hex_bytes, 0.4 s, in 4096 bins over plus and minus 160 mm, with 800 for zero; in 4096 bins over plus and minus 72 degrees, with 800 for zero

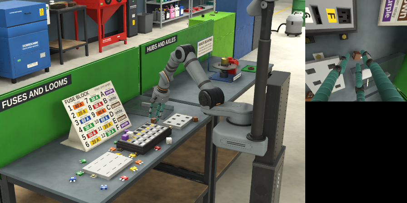R 12 1002 2450, -22 94 27, -97 -17 -18, 44. Base. Camera 1875, 0 35 94, 100 0 0

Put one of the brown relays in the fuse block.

80E7E18137FF7FC7FEA5F800800800
